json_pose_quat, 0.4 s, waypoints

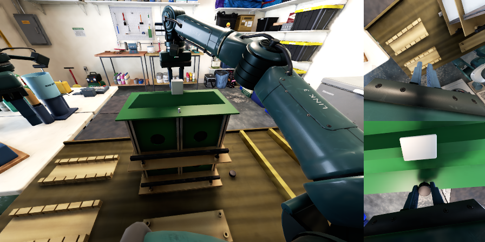R 593 -155 393, 0 0 -100, 6 100 0, 29. L 486 267 380, 0 -1 -100, -83 -56 0, 14. Base. Head -18 35. Camera 113 -27 562, 78 -25 -58, -30 -95 0
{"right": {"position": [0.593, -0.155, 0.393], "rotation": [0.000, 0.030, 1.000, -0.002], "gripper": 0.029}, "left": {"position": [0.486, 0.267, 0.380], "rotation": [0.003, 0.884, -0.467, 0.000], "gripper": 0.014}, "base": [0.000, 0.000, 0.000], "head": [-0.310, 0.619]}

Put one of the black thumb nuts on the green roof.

{"right": {"position": [0.593, -0.156, 0.382], "rotation": [-0.002, 0.030, 1.000, -0.002], "gripper": 0.000}, "head": [-0.308, 0.618]}
